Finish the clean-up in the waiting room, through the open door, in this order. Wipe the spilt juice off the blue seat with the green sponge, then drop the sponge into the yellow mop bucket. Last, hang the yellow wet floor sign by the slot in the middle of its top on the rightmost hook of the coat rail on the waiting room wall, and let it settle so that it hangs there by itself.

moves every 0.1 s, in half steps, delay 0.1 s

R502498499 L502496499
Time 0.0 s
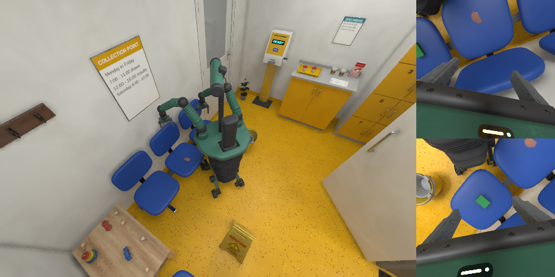C551 R468824605500600500407500464110e530718577 L369824559500600500407500464110e433718533

hold
Re504502513
R504496498e511504522
Re511504522
hold
L504496498
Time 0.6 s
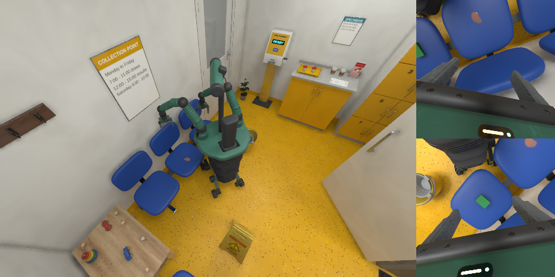C551 R468824605500600500407500464110e532718580 L369824559500600500407500464110e433718533

hold
hold
hold
hold
B495500508
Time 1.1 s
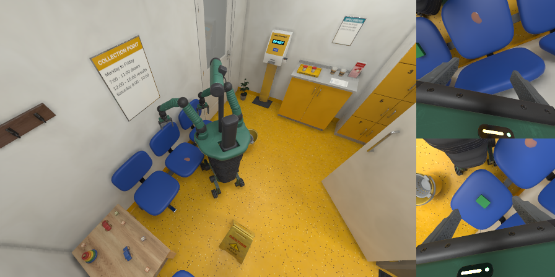C551 R468824605500600500407500464110e532718580 L369824559500600500407500464110e433718533

B486499524
B476498541
B468498553
B464498558
B466498556
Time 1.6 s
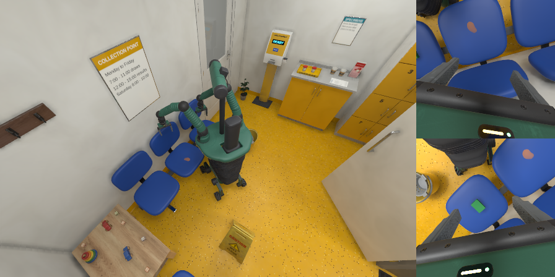C551 R462824584500600500414500450110e530718569 L371824523500600500414500449110e439718508

B472498547
B482498531
B493499514
B498501510
B498503519
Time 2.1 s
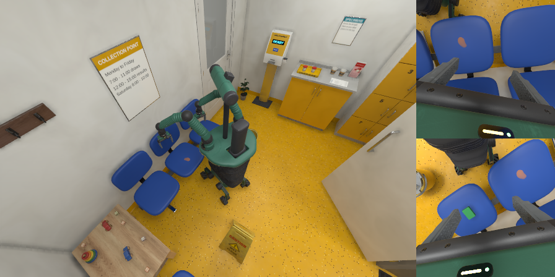C551 R460824570500600500420500441110e528718563 L376824501500600500420500440110e445718491

B496505533
B495506546
B493508557
B491508565
B490509570
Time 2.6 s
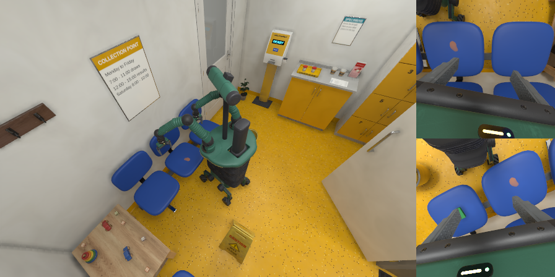C551 R448824551500600500432500427110e516718557 L378824467500600500432500427110e447718471

B490509574
B490509574
B490508571
B491508566
B492507558
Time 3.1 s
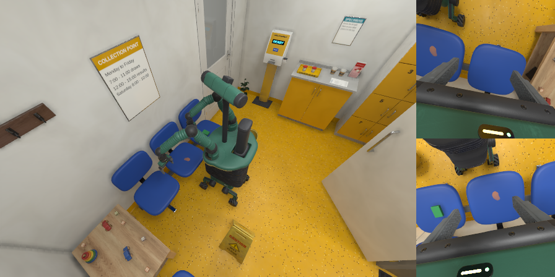C551 R438824520500600500454500411110e503718545 L394824421500600500454500411110e459718444

B493506548
B495505536
B497503523
hold
hold
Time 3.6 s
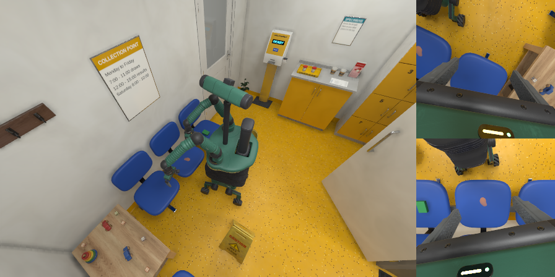C551 R437824506500600500465501406110e498718538 L405824402500600500465500406110e467718433

hold
hold
hold
hold
R503500501 L503500501
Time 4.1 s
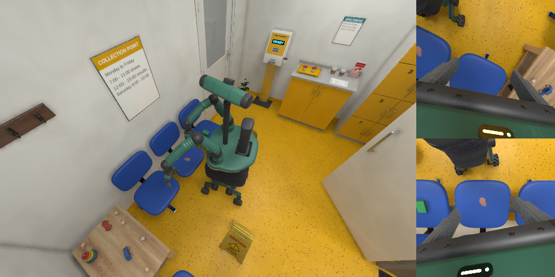C551 R437824507500600500465500406110e498718538 L404824403500600500465500406110e467718433

R501506502e497510499 L501506502e497510499
R501516502e497522499 L501516502e497522499
R503526501e500532500 L503526501e500532500
R503536501e500540500 L503534501e500540500
R503544501e497546499 L503542501e497546499
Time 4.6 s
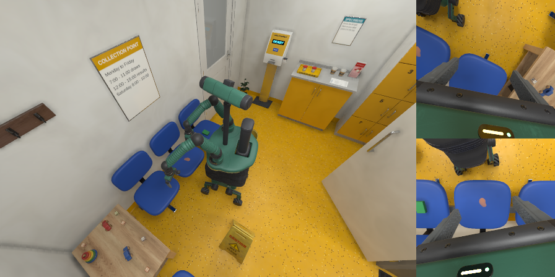C551 R437829507500600500465500406110e498724538 L404829403500600500465500406110e466724433

R503552501e493548499 L503550501e494548496
R503550501e493546499 L503550501e494546496
R503544501e496544500 L503544501e496544497
R504540503e498544501 L504538503e499544498
R504540503e500544500 L504538503e500544500
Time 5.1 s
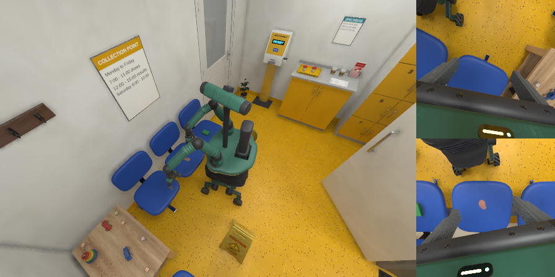C551 R437842507500600500465500406110e497736538 L404842403500600500465500406110e466736433

R503538501e500544500 L503536501e498544501
R503538501e499544498 L503538501e497544499
R501538502e499544498 L503538501e499544498
R503540501e497544499 L503540501e497544499
R503538501e498544501 L503538501e497544499
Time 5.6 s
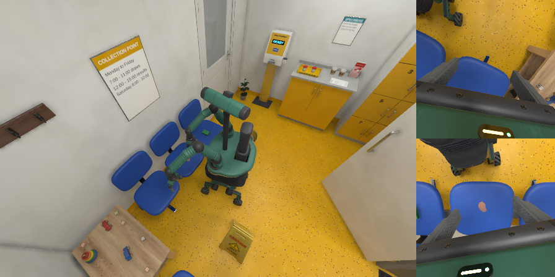C551 R437853507500600500465500406110e497747538 L404853403500600500465500406110e466747433

R503540501e498544501 L503540501e497544499
R501540502e497544499 L503540501e497544499
R503538501e497544499 L501538502e499544498
R503540501e497544499 L501540502e499544498
R503540501e497544499 L503538501e497544499
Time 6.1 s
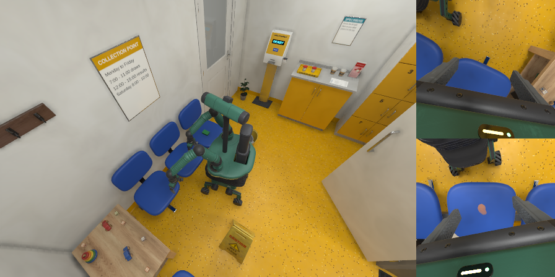C551 R437864507500600500465500406110e497758538 L404864403500600500465500406110e466758433

R503538501e497544499 L503536501e498542501
R503538501e500542500 L503536501e500542500
R501540502e497544499 L503538501e499544498
R501540502e497544499 L503540501e499544498
R503538501e500544500 L503538501e497544499
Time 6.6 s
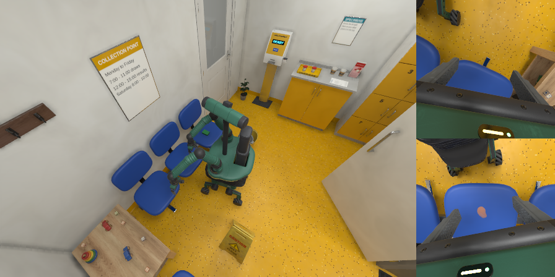C551 R437877507500600500465500406110e497769538 L404877403500600500465500406110e466769433

R503532501e503542501 L503532501e500542500
R503522501e504536500 L501520502e503536501
R503512501e502522499 L500510500e500522500
hold
hold
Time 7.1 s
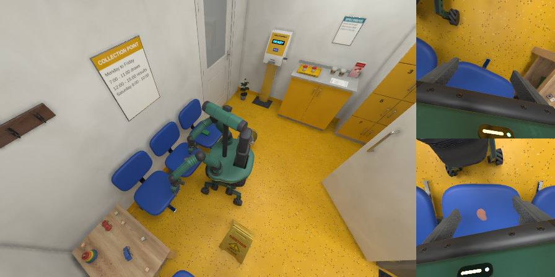C551 R437882507500600500465500406110e498776538 L404882403500600500465500406110e467776433

R510514542500502500500 L503498501
R518530582500504500500
R524538604500506500500
R524536604500506500500
R524536602500506500500
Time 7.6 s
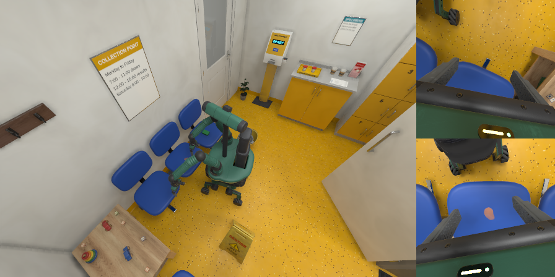C551 R440889523500600500462500408110e501775544 L404882403500600500465500406110e467776433

R524536602500504500497
R525536601501504502500
R524536602501506502500
R524536602502506499500
R524538602502506499500
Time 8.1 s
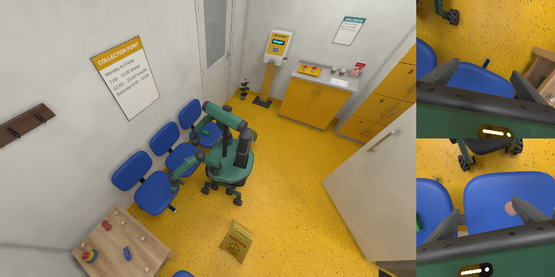C551 R447900552500600500457500410107e501775552 L404882403500600500465500406110e466776433

R524538602
R525536601501506502500
R524536604500506500497
R524536602500506500500
R524536602503504501500
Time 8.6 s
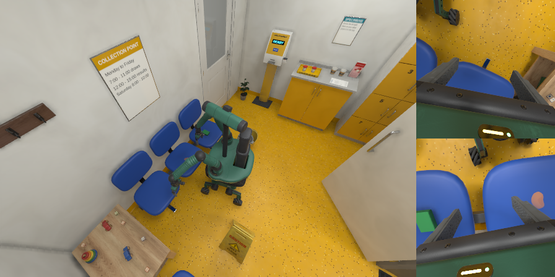C551 R452910579500600499453499412104e498780565 L404882403500600500465500406110e466776433

R525536601503504501500
R524536602503506501500
R524536602500506500500
R524536602500506500500
R524538602500506500497e506544566
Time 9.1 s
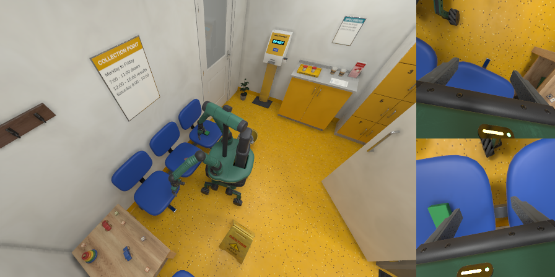C551 R458920606500600499449499414104e497789580 L404882403500600500465500406110e466776433

R523538600503506501500e509546564
R524536602503504501500e510548560
R524534602503504501500
R524536602501506502500
R521536601501506502500
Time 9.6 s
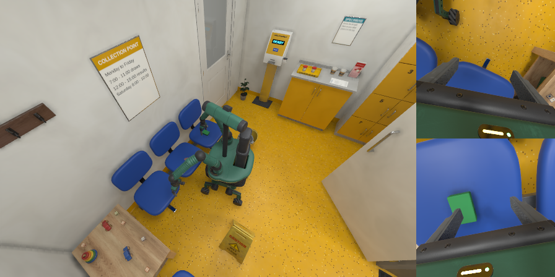C551 R464929629500600499446500416101e500802597 L404882403500600500465500406110e466776433

R520534595503506501500
R514520560
R506506521
hold
R499496498500500500500
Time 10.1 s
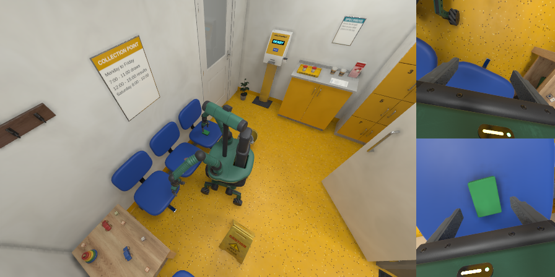C551 R467936645500600500443500418101e502811603 L404882404500600500465500406110e466776433

R499496498
hold
hold
hold
hold
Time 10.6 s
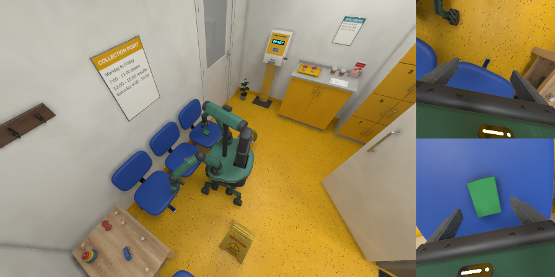C551 R467935645500600500443500418101e502811603 L404882404500600500465500406110e466776433

R499494498
hold
hold
hold
R505528497500500500496
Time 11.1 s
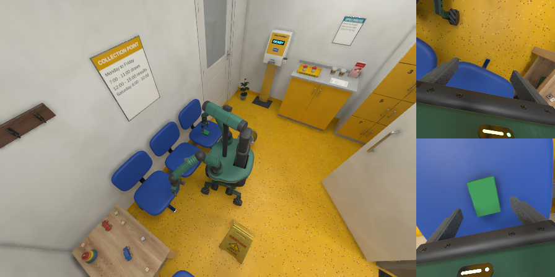C551 R467935645500600500443500418101e502811603 L404882404500600500465500406110e466776433

R507558496
R507568496500500500496
R504558500
R504550500503500501495 L502498499
R502542499
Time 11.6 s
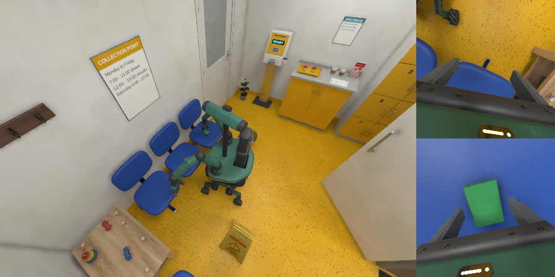C551 R468950644500600500443500418088e499821607 L404882404500600500465500406110e466776433

R500524500
hold
hold
R502496499500500500496
hold
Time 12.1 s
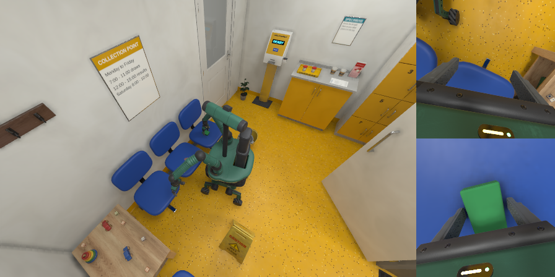C551 R468954644500600500443500418084e498824607 L404882404500600500465500406110e466776433

R500498500500500500496
hold
R502498499500500500496
R502496499
R502496499500500500496
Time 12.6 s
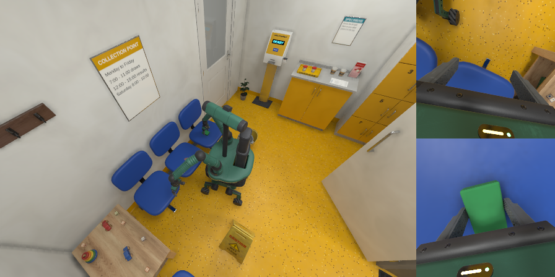C551 R468954645500600500443500418076e498824607 L404882404500600500465500406110e466776433

hold
R499498498500500500496
hold
R500498500500500500496
hold
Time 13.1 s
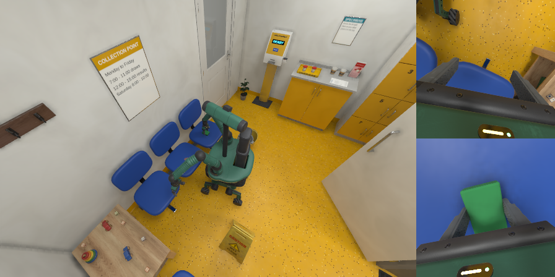C551 R468954644500600500443500418065e498824607 L404882404500600500465500406110e466776433

R502496499501500502496
hold
R502498499500500500496
hold
R500498500500500500496
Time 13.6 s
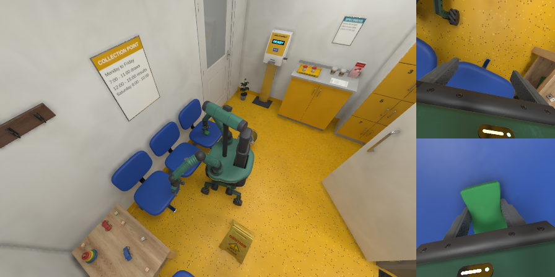C551 R468954644500600500443500418060e498824607 L404882404500600500465500406110e466776433

hold
R500498500500500500496
hold
R502498499500500500496
hold
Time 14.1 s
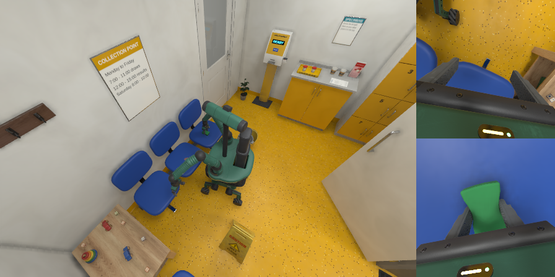C551 R468954644500600500443500418053e498824607 L404882404500600500465500406110e466776433

R502498499500500500496
hold
R500498500500500500496
hold
R500492500
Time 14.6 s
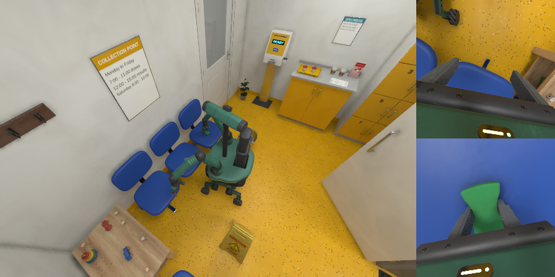C551 R468954644500600500443500418049e498824607 L404882403500600500465500406110e466776433

R502460499
R500424496500500500497
R495402480
R489406468
R491438473
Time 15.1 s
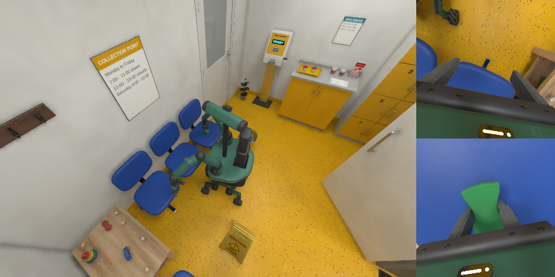C551 R467937641500600500443500418048e500809602 L404882404500600500465500406110e466776433

hold
R501496497
hold
hold
hold
